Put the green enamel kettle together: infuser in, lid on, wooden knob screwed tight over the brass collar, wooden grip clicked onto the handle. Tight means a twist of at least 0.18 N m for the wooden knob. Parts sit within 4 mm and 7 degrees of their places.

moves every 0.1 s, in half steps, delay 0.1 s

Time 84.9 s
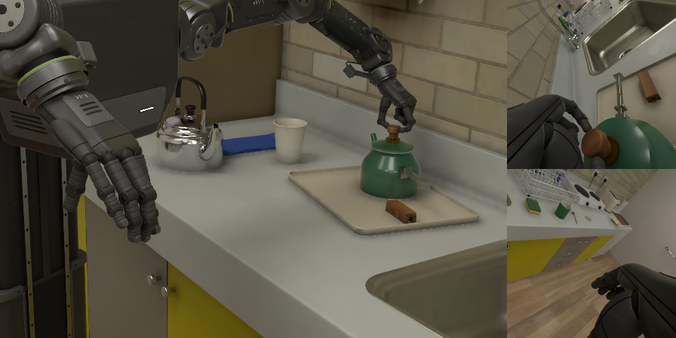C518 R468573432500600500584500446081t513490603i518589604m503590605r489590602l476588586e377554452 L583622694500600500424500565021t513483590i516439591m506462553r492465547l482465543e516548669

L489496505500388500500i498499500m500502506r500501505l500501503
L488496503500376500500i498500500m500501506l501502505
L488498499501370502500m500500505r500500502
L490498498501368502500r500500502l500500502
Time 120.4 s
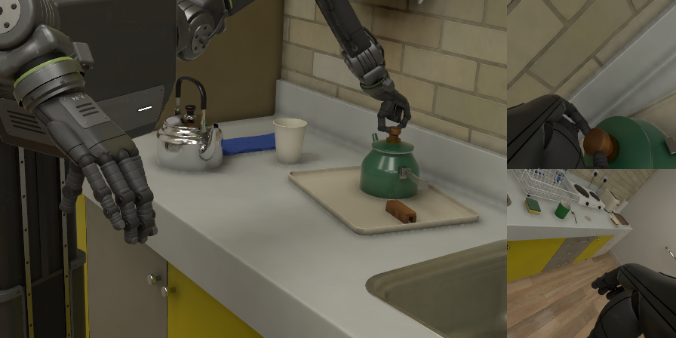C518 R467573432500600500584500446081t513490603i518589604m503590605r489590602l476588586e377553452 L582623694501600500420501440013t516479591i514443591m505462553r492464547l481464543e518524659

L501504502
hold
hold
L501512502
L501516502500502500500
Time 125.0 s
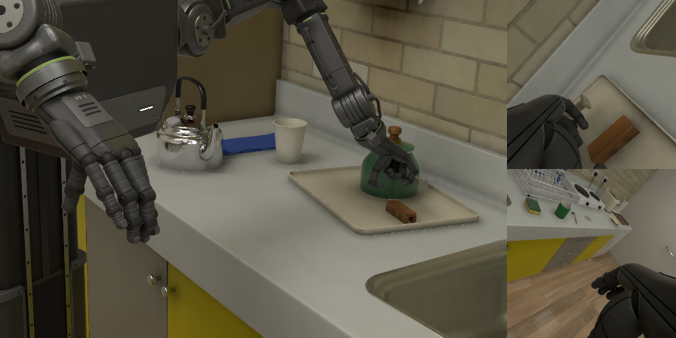C518 R467573432500600500584500446081t513490603i518589604m503590605r489590602l476588586e376553452 L576643650500600500406500465028t513489591i513432592m505464563r492466555l482467550e514541670

L513528505
L519516506
L521506507
L523502511
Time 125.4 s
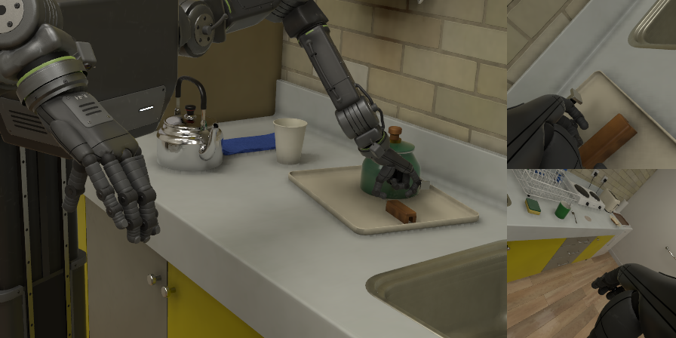C518 R467573432500600500584500446081t513490603i518589604m503590605r489590602l476588586e376553452 L579647651500600500406500465028t513489591i513432592m505464563r492466555l482467550e515546670

L522500509i500500499
L514500506499498498500
hold
Li499500500
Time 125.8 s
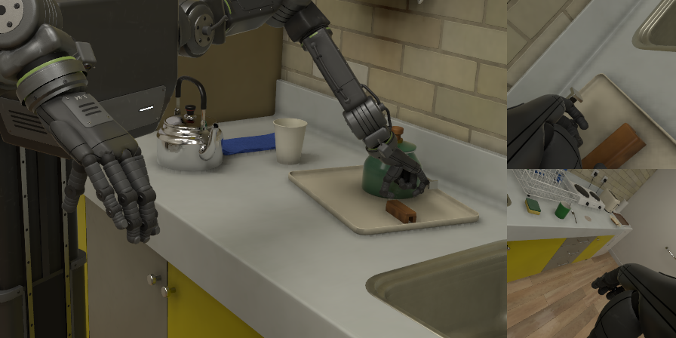C518 R467573432500600500584500446081t513490603i518589604m503590605r489590602l476588586e376553452 L582647652500600499406500465028t513489591i513433591m505464563r492466555l482467550e515548670

hold
L498498501
L498502501t500498500i500503500
L496514500501500502500i500502500
L492528497t500495499i500504499m500500498r500500499l501500499
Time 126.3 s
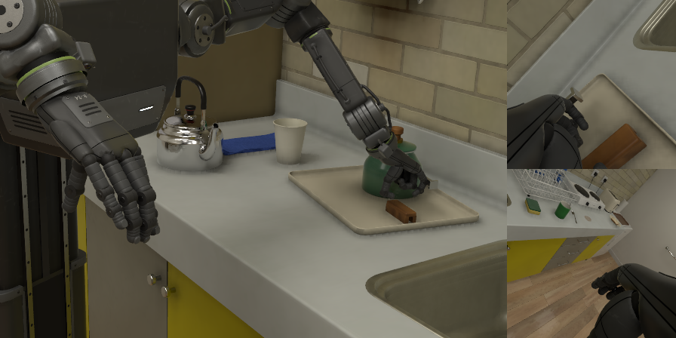C518 R467573432500600500584500446081t513490603i518589604m503590605r489590602l476588586e376553452 L582647652501600499406500465026t513488591i513434591m505464563r492466555l482467550e515548670

L494536496503500501500t501492498i501507498m500500497r500500497l501500498
L497536499t500499500i500502500m500499500r500500501l501500500
L498526501t501499501i501504501m500500501l500500501
L498514501t500499501i500503502m500500502
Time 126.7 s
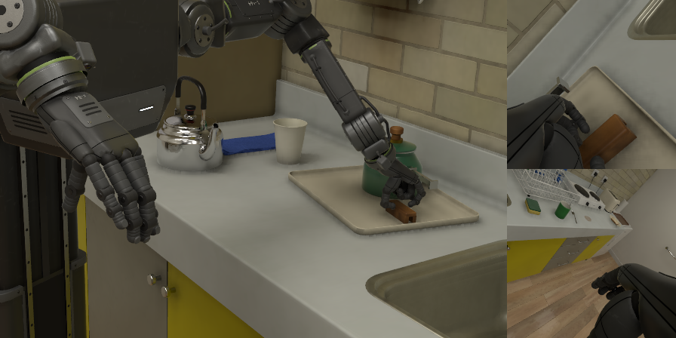C518 R467573432500600500584500446081t513490603i518589604m503590605r489590602l476588586e376553452 L582653652500600500406500465019t513483590i514439590m505463561r492466554l483467549e515554670

Li501504501
Lt500496500i500505500
Lt501496500i500505500
Li500505500
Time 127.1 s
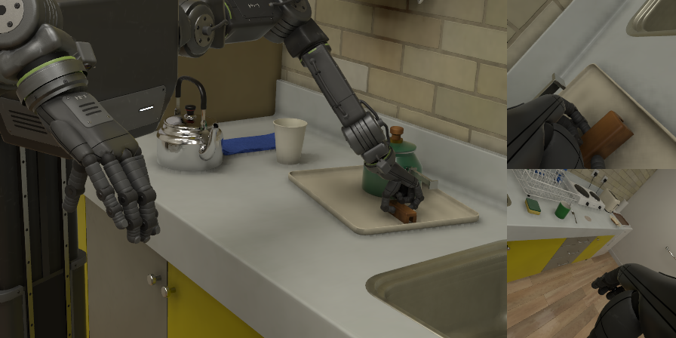C518 R467573432500600500584500446081t513490603i518589604m503590605r489590602l476588586e376553452 L582655652500600501406500465014t513480591i514444592m505464563r492466556l482467550e515556670

Lt500500499i500502499
Lt500497498i501505497m500500498r500500498l500500499
Lt500493497i501507496m500500497l501500498
Lt500492498r500500497
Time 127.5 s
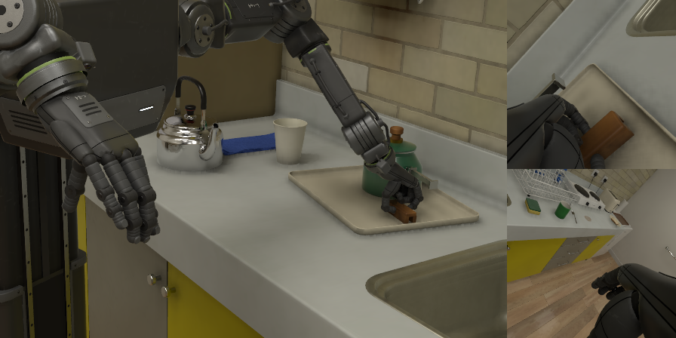C518 R467573432500600500584500446081t513490603i518589604m503590605r489590602l476588586e376553452 L582655652500600501406500465013t514480590i514445591m505463561r492466555l482467550e515556670

Lt501492497i502509496m500500497l501500498
L498494501i502510496r500500498l500500498
L498478501m500500497r500500498l500500498
L498456501t500492497r500500498l500500498
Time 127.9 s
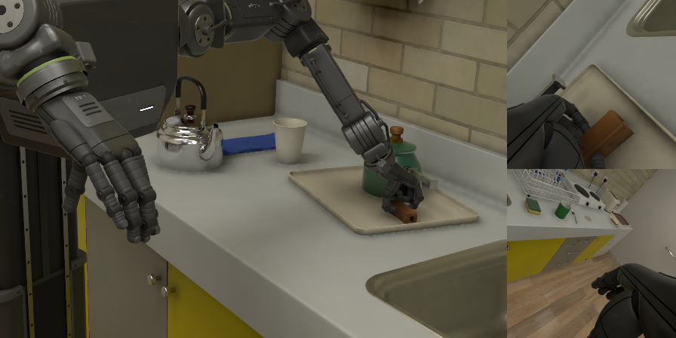C518 R467573432500600500584500446081t513490603i518589604m503590605r489590602l476588586e376553452 L582654652500600501406500465012t514479590i515444592m505463558r492466552l483467547e515556670

L498428501
L498408501m500500497r500500498l500500498
L507398510498502501500
L518400523e495408480
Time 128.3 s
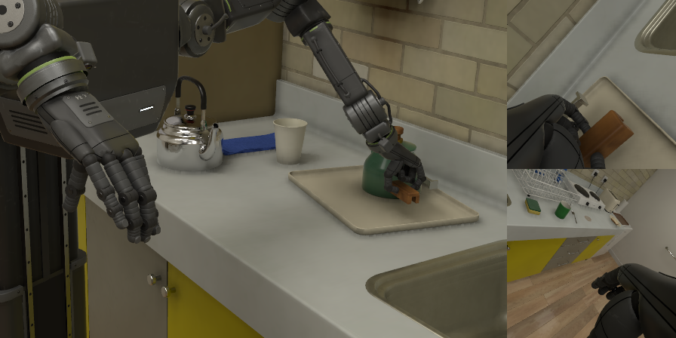C518 R467573432500600500584500446081t513490603i518589604m503590605r489590602l476588586e376553452 L582639653500600501406500465012t514479591i515445592m505463554r492467550l482467544e514541670

Re500502500 L538424542m500499498r500499498l500499499e505436478
L554454556500502500500e515468477
L557480557e521498483
L545492547
